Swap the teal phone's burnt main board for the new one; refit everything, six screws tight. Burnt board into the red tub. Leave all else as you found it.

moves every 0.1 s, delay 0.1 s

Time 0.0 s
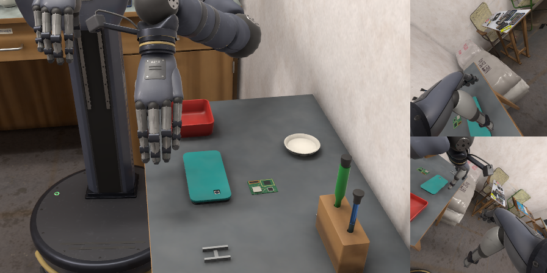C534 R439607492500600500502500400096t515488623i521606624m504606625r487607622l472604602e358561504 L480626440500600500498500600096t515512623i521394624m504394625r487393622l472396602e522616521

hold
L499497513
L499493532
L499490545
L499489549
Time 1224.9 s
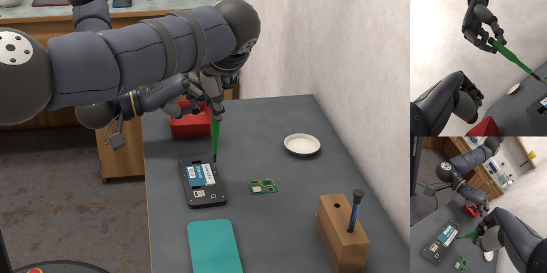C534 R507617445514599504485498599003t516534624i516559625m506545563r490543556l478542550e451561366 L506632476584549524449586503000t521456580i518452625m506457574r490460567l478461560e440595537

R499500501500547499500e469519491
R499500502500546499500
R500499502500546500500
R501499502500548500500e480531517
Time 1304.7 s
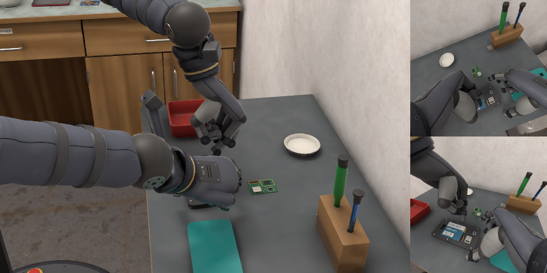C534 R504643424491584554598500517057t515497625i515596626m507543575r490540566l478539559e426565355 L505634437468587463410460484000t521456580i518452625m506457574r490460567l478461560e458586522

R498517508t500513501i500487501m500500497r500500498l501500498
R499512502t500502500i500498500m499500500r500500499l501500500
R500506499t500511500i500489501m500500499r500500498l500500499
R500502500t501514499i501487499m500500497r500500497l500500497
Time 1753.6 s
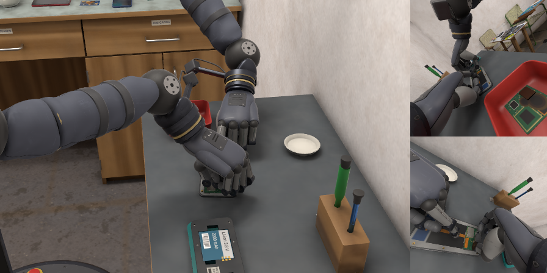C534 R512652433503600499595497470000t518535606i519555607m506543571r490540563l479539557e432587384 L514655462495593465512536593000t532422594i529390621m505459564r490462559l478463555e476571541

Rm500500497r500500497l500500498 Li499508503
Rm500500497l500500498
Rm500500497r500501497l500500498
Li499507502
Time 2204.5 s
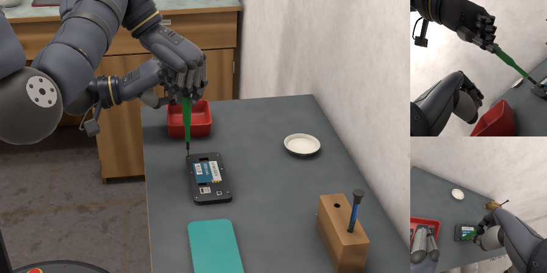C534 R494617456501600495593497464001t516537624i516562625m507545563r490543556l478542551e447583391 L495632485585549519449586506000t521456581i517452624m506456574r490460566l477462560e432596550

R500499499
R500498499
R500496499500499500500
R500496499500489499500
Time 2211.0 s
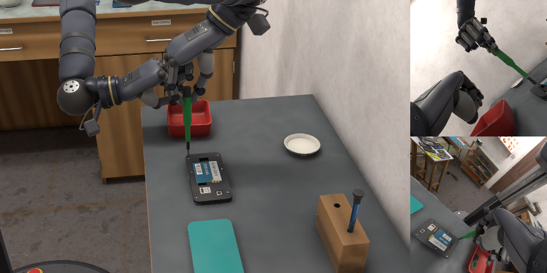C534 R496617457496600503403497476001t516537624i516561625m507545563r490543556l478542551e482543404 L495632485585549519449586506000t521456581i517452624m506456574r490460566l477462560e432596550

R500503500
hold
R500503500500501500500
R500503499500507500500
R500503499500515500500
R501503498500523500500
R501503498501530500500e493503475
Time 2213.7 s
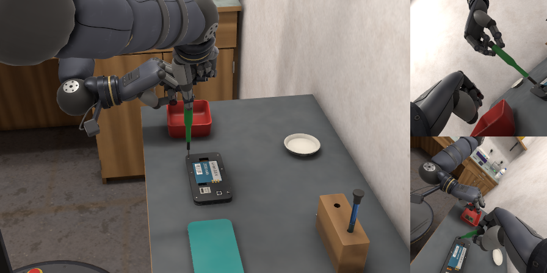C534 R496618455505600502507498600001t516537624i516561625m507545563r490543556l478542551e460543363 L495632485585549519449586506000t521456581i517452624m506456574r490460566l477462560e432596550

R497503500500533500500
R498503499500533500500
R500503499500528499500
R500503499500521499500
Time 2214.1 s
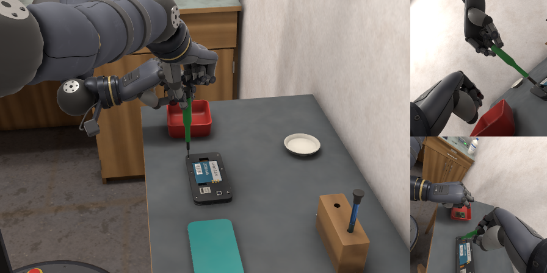C534 R495618455505600501547497588001t516537624i516561625m507545563r490543556l478542551e453551361 L495632485585549519449586506000t521456581i517452624m506456574r490460566l477462560e432596550

R500503500500512500500
hold
hold
R500503499499501500500
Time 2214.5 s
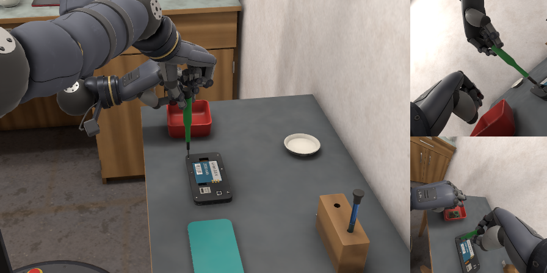C534 R495617455506600500563496578001t516537624i516561625m507545563r490543556l478542551e450556362 L495632485585549519449586506000t521456581i517452624m506456574r490460566l477462560e432596550

hold
hold
R499503500500507501500
R499503500500515501500
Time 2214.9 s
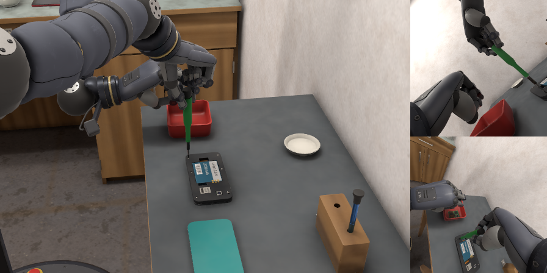C534 R495617455506600500564496577001t516537624i516561625m507545563r490543556l478542551e450556362 L495632485585549519449586506000t521456581i517452624m506456574r490460566l477462560e432596550

R499503500500524500500
R499503500499530500500
R499503501499533500500
R499503501500534500500e497528526
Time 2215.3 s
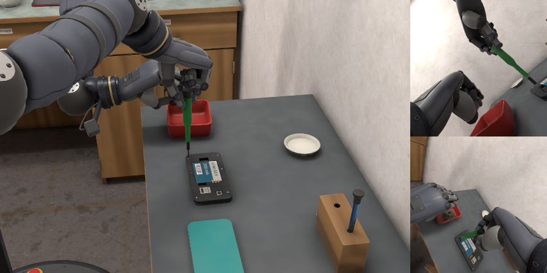C534 R495617455505600498587497548001t516537624i516561625m507545563r490543556l478542551e446568368 L495632485585549519449586506000t521456581i517452624m506456574r490460566l477462560e432596550

R499503501500535500500
R499503501499535500500
R499503501499535500500
R499503501499533500500e501520535
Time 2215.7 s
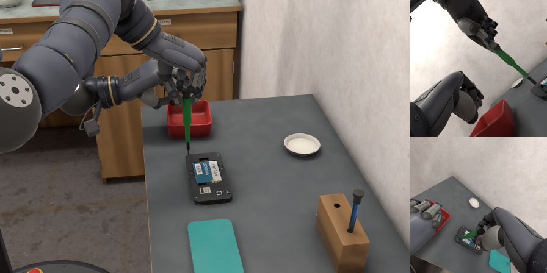C534 R494617456504600496600496506001t516537624i516561625m507545563r490543556l478542551e446576378 L495632485585549519449586506000t521456581i517452624m506456574r490460566l477462560e432596550

R499503500499527501500
R500503500499520501500
R500503500499511500500
R500503499500504500500
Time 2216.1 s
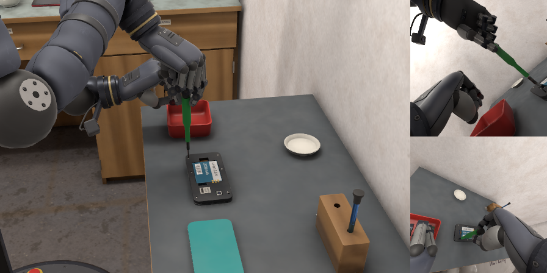C534 R494618456502600495594497466001t516537624i516561625m507545563r490543556l478542551e446583391 L495632485585549519449586506000t521456581i517452624m506456574r490460566l477462560e432596550

hold
R500503499
hold
R500501500
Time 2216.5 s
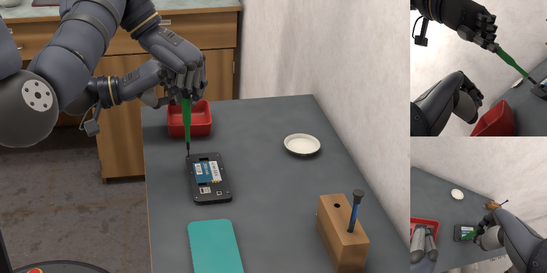C534 R494618456502600495593497464001t516537624i516561625m507545563r490543556l478542551e446583391 L495632485585549519449586506000t521456581i517452624m506456574r490460566l477462560e432596550

R500499500
R500497500
R500496500500498500500
R500497500499489500500
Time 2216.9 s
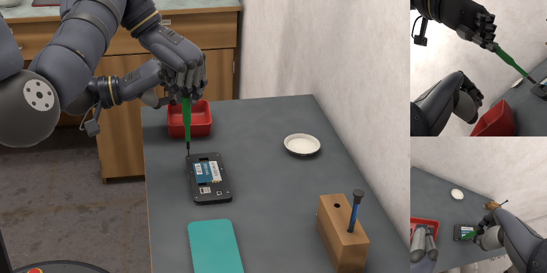C534 R494617456501600495593497465001t516537624i516561625m507545563r490543556l478542551e446583391 L495632485585549519449586506000t521456581i517452624m506456574r490460566l477462560e432596550

R501499500498477501500
R501500499499461501500e503476460
R501500498500449500500
R500500497501445500500e501458448
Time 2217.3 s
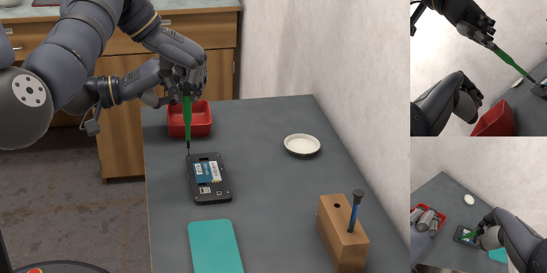C534 R495617456504600494598497517001t516537624i516561625m507545563r490543556l478542551e447574376 L495632485585549519449586506000t521456581i517452624m506456574r490460566l477462560e432596550

R500500498501444500500
R500499499501447501500
R501499500501451501500
R501499501501456500500e522457490
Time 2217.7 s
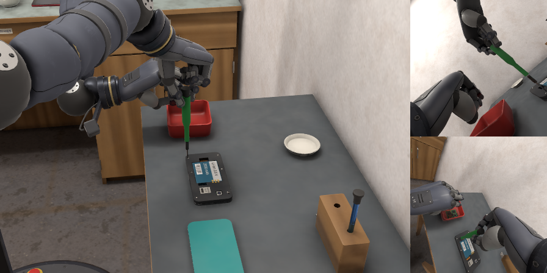C534 R494617455506600498558498581001t516537624i516561625m507545563r490543556l478542551e451556362 L495632485585549519449586506000t521456581i517452624m506456574r490460566l477462560e432596550

R502499500501462500500
R503499498501466500500
R502500499501467501500
R502500500500466500500
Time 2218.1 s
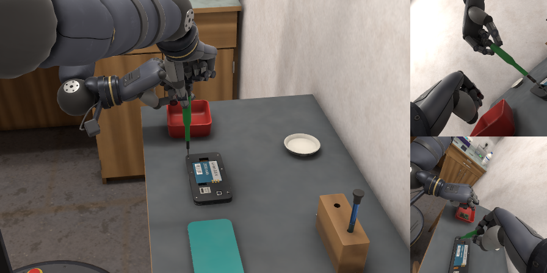C534 R495617455507600501515498599001t516537624i516561625m507545563r490543556l478542551e458545362 L495632485585549519449586506000t521456581i517452624m506456574r490460566l477462560e432596550

R501499501500465500500
R501499502501463501500e510513518
R500500501500456501500
R500500501500448500500
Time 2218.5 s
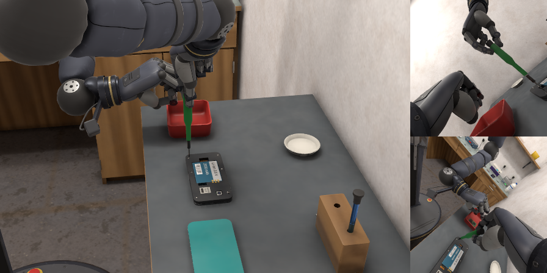C534 R495617455504600505454497589001t516537624i516561625m507545563r490543556l478542551e466546371 L495632485585549519449586506000t521456581i517452624m506456574r490460566l477462560e432596550

R501499502500444500500
R501500503500443500500e527498549
R501500502500443500500 L500500501
R501499502499445500500e521491549
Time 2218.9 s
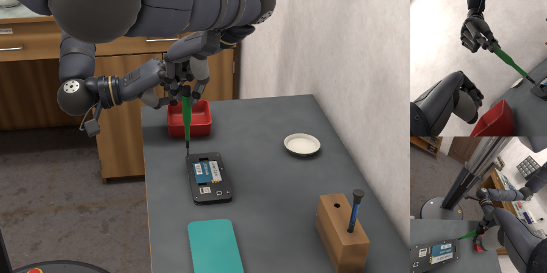C534 R496616456499600508403497526001t516537624i516561625m507545563r490543556l478542551e477546390 L495632485585549519449586506000t521456581i517452624m506456574r490460566l477462560e432596550

R500500501499455499500
R500500500499468499500
R500501499499482499500
R500501499
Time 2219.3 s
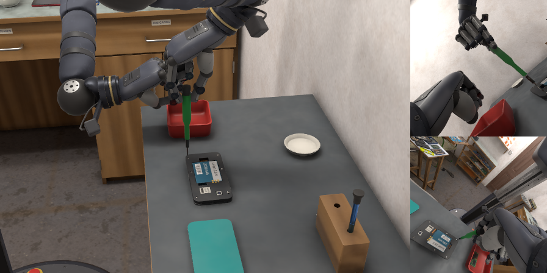C534 R495616457496600506402497478001t516537624i516561625m507545563r490543556l478542551e481544401 L495632485585549519449586506000t521456581i517452624m506456574r490460566l477462560e432596550

hold
R500501500
R500501500
hold
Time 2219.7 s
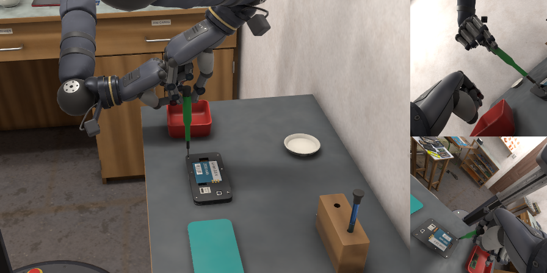C534 R496617456496600505403497476001t516537624i516561625m507545563r490543556l478542551e481544402 L495632485585549519449586506000t521456581i517452624m506456574r490460566l477462560e432596550

R500500500
hold
hold
hold
R500500500
hold
hold
R500500500
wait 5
Rt501518493
R500500501
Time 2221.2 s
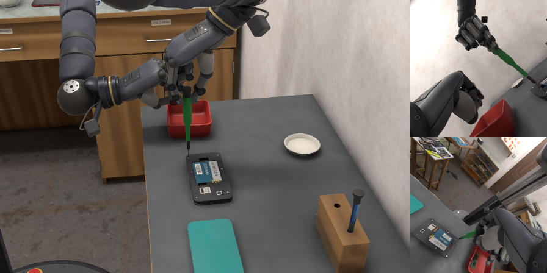C534 R496617456496600505403498476001t516537624i516561625m507545563r490543556l478542551e481544402 L495632485585549519449586506000t521456581i517452624m506456574r490460566l477462560e432596550

hold
hold
hold
R500500499
hold
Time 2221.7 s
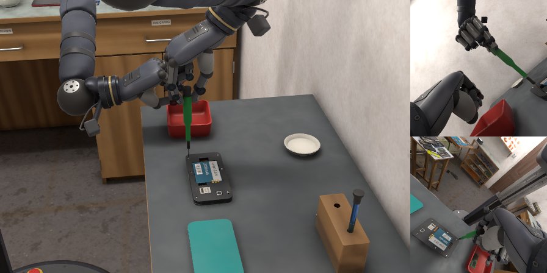C534 R496617457496600505403497476001t516537624i516561625m507545563r490543556l478542551e481544403 L495632485585549519449586506000t521456581i517452624m506456574r490460566l477462560e432596550

hold
R499500500
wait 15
R500499499
hold
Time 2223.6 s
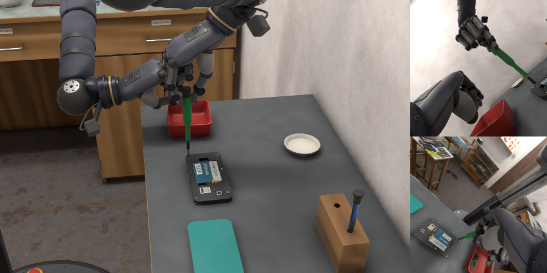C534 R496617457496600505403498476001t516537624i516561625m507545563r490543556l478542551e481544402 L495632485585549519449586506000t521456581i517452624m506456574r490460566l477462560e432596550

hold
hold
R500502500
R500503501
hold
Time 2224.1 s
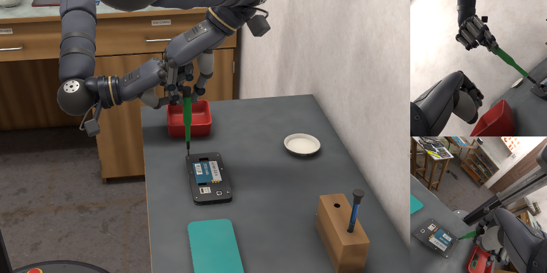C534 R496617456496600505403497476001t516537624i516561625m507545563r490543556l478542551e481545402 L495632485585549519449586506000t521456581i517452624m506456574r490460566l477462560e432596550

R500501500
hold
hold
R500499500
R500498500
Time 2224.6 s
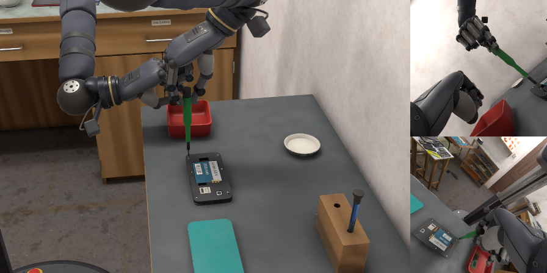C534 R496617456496600505403498476001t516537624i516561625m507545563r490543556l478542551e481545402 L495632485585549519449586506000t521456581i517452624m506456574r490460566l477462560e432596550

hold
R499499501
hold
hold
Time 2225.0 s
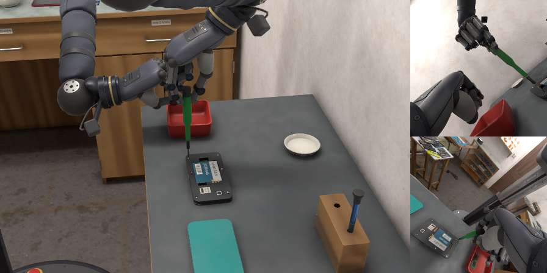C534 R495617457496600505403498476001t516537624i516561625m507545563r490543556l478542551e481544402 L495632485585549519449586506000t521456581i517452624m506456574r490460566l477462560e432596550

R500500500t503518494
hold
hold
R500500499
hold
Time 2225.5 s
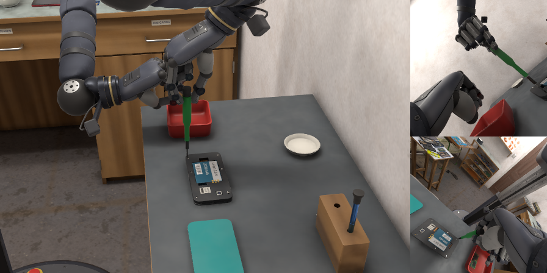C534 R495617457496600505403498476001t516537624i516561625m507545563r490543556l478542551e481545402 L495632485585549519449586506000t521456581i517452624m506456574r490460566l477462560e432596550

R500500499
hold
hold
hold
R500499500
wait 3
R500499500500500499500
R499499500501500498500
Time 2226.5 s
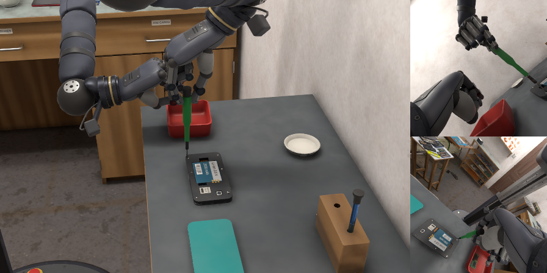C534 R496617456496600505403498476001t516537624i516561625m507545563r490543556l478542551e481544402 L495632485585549519449586506000t521456581i517452624m506456574r490460566l477462560e432596550

hold
R500500500500500499500
hold
hold
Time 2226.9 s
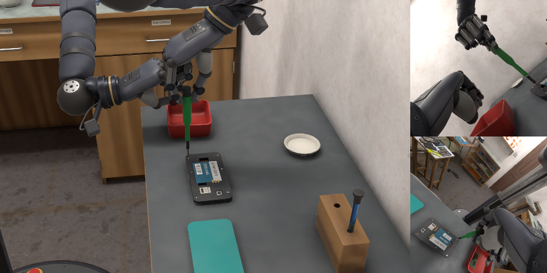C534 R495617456498600506403500476001t516537624i516561625m507545563r490543556l478542551e481544401 L495632485585549519449586506000t521456581i517452624m506456574r490460566l477462560e432596550

hold
R500501500
hold
hold
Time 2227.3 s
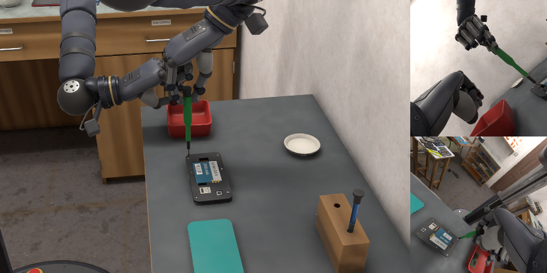C534 R496617456498600506403500476001t516537624i516561625m507545563r490543556l478542551e481544401 L495632485585549519449586506000t521456581i517452624m506456574r490460566l477462560e432596550

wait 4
R499500501
Re501497501
Rt501519493
hold
hold
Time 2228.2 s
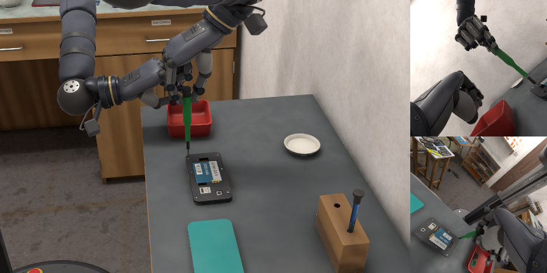C534 R495617457498600506403500476001t516537624i516561625m507545563r490543556l478542551e481543402 L495632485585549519449586506000t521456581i517452624m506456574r490460566l477462560e432596550

hold
hold
hold
R500500499
hold
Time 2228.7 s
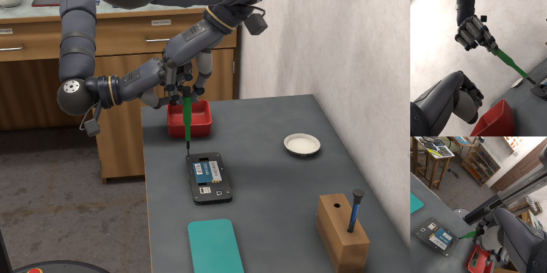C534 R495617457498600506403500476001t516537624i516561625m507545563r490543556l478542551e481544402 L495632485585549519449586506000t521456581i517452624m506456574r490460566l477462560e432596550

hold
hold
hold
R500499500
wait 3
R500501500
R500502500
hold
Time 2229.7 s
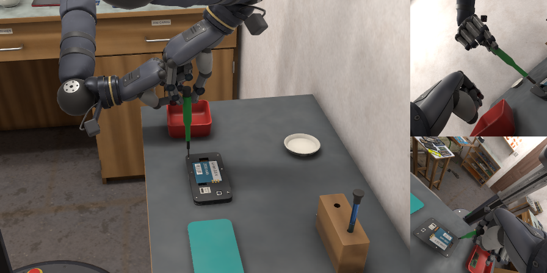C534 R496617456498600506403500476001t516537624i516561625m507545563r490543556l478542551e481544401 L495632485585549519449586506000t521456581i517452624m506456574r490460566l477462560e432596550

hold
R500499500
R500498500
hold
hold
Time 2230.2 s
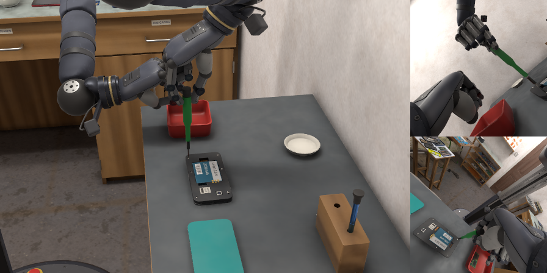C534 R496617456498600506403500476001t516537624i516561625m507545563r490543556l478542551e481544401 L495632485585549519449586506000t521456581i517452624m506456574r490460566l477462560e432596550

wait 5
R499500499
hold
hold
hold
R500502500
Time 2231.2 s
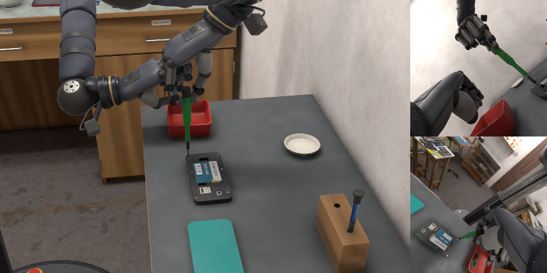C534 R495617456498600506403500476001t516537624i516561625m507545563r490543556l478542551e481543401 L495632485585549519449586506000t521456581i517452624m506456574r490460566l477462560e432596550

R500503501
R500502501
hold
hold
R500500499t503519493i502483494
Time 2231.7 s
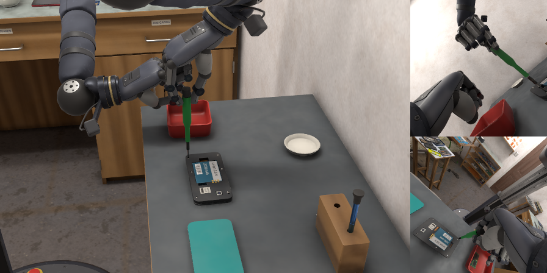C534 R495617457498600506403500476001t516537624i516561625m507545563r490543556l478542551e481544401 L495632485585549519449586506000t521456581i517452624m506456574r490460566l477462560e432596550

R500498499
R500498500
R500499501
hold
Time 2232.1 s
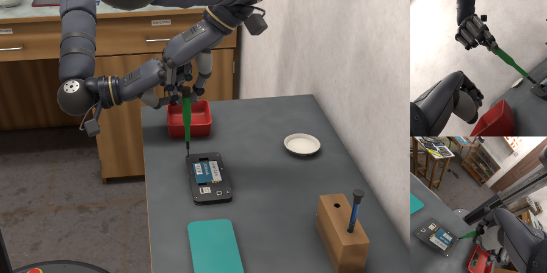C534 R495617456498600506403500476001t516537624i515562625m507545563r490543556l478542551e481544401 L495632485585549519449586506000t521456581i517452624m506456574r490460566l477462560e432596550

hold
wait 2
R500500499
hold
hold
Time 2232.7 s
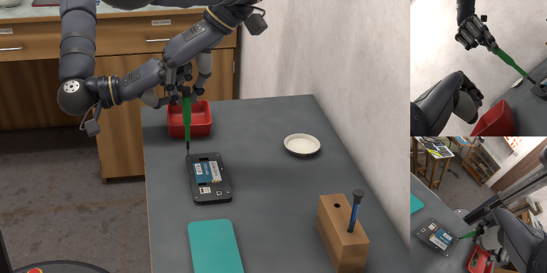C534 R495617456498600506403500476001t516537624i515562625m507545563r490543556l478542551e481544401 L495632485585549519449586506000t521456581i517452624m506456574r490460566l477462560e432596550

hold
R500501500
R500502500
R500502500
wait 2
R500502500t501518493
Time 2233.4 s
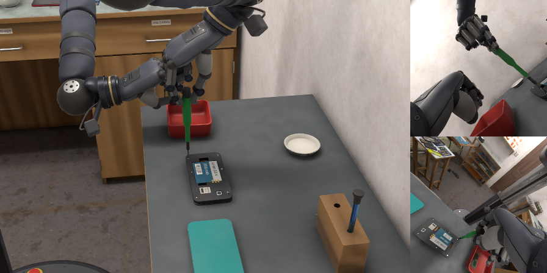C534 R495617456498600506403500476001t516537624i515562625m507545563r490543556l478542551e481544401 L495632485585549519449586506000t521456581i517452624m506456574r490460566l477462560e432596550

R500503500
hold
R500503500500501500500
R500503500500507500500
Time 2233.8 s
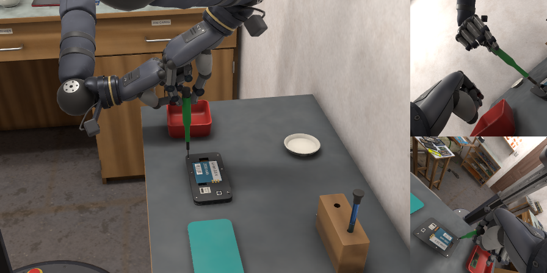C534 R495617456498600506403500476001t516537624i515562625m507545563r490543556l478542551e481544401 L495632485585549519449586506000t521456581i517452624m506456574r490460566l477462560e432596550

R501503500500514500500
R501503499500523500500
R500503499500530500500e493503478
R500503498500533500500
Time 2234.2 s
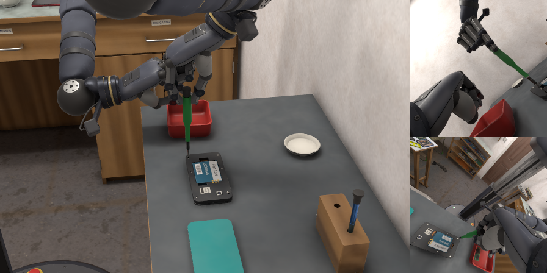C534 R496618457500600506400500507001t515537624i515562625m507545563r490543556l478542551e479545395 L495632485585549519449586506000t521456581i517452624m506456574r490460566l477462560e432596550

R500503498500533500500
R500503498500533500500
R500503499500533500500e486503472
R500503499500534500500
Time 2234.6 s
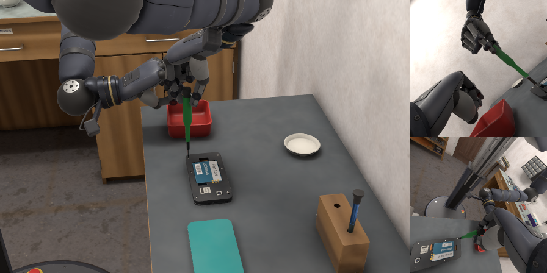C534 R496617456503600505412500547001t515537624i515562625m507545563r490543556l478542551e475547387 L495632485585549519449586506000t521456581i517452624m506456574r490460566l477462560e432596550

R499503498500533500500
R499503498501527500500
R500503499501519500500
R500503500500510500500
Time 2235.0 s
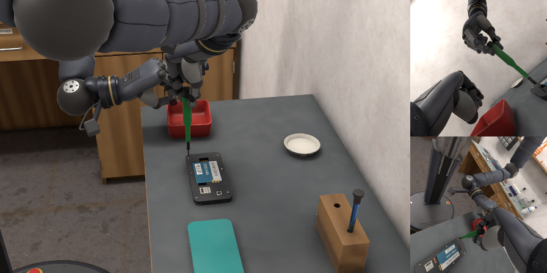C534 R495617456504600504439499579001t515537624i515562625m507545563r490543556l478542551e469547376 L495632485585549519449586506000t521456581i517452624m506456574r490460566l477462560e432596550

R500503500500504500500
hold
hold
R500503499500507500500e498497495
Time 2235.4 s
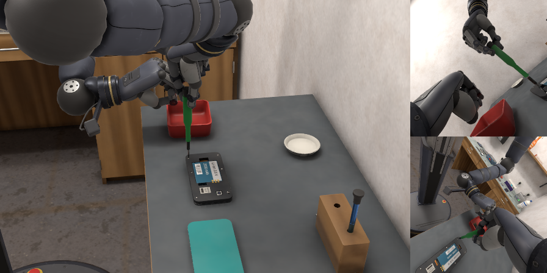C534 R496617456505600504444499583001t515537624i515562625m507545563r490543556l478542551e467548374 L495632485585549519449586506000t521456581i517452624m506456574r490460566l477462560e432596550

R500503499499515500500
R499503498499523500500
R499503498500529500500
R499503498500532500500
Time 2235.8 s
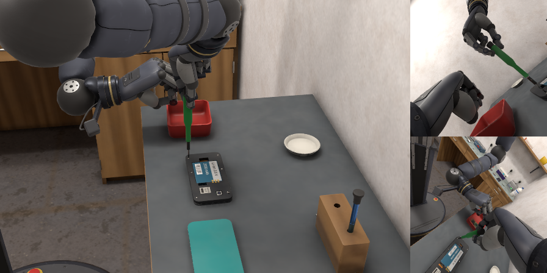C534 R496618456506600502466500594001t515537624i515562625m507545563r490543556l478542551e465546370 L495632485585549519449586506000t521456581i517452624m506456574r490460566l477462560e432596550

R499503499500533500500
R499503499500534500500
R498503500500533500500
R498503500500533500500
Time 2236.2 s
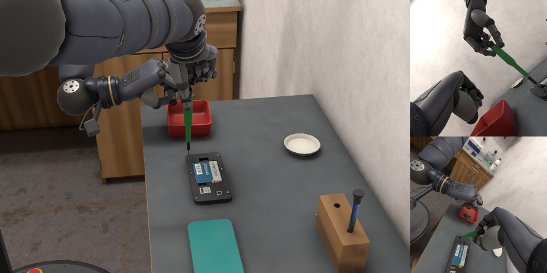C534 R495617455506600499514500599001t515537624i515562625m507545563r490543556l478542551e460545364 L495632485585549519449586506000t521456581i517452624m506456574r490460566l477462560e432596550

R498503500500532500500
R499503500500527500500
R500503499500520500500
R500503499500511500500
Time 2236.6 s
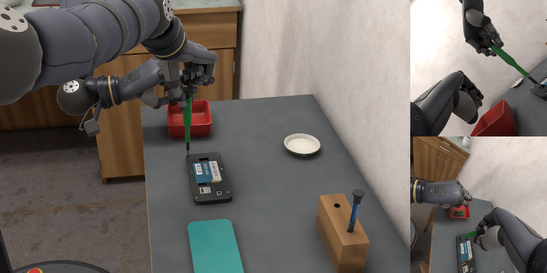C534 R495617455505600497553499585001t515537624i515562625m507545563r490543556l478542551e453552362 L495632485585549519449586506000t521456581i517452624m506456574r490460566l477462560e432596550

R500503500
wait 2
R500501499
R500500499
R500498500
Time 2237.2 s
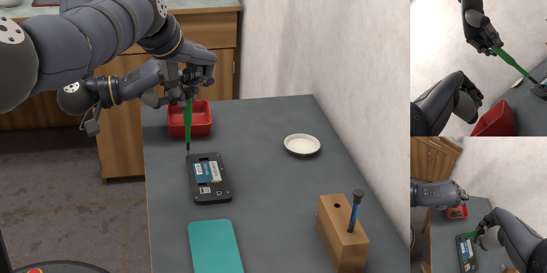C534 R495617455505600497558499582001t515537624i515562625m507545563r490543556l478542551e452554362 L495632485585549519449586506000t521456581i517452624m506456574r490460566l477462560e432596550

R500496500
R500496501
hold
R500501501
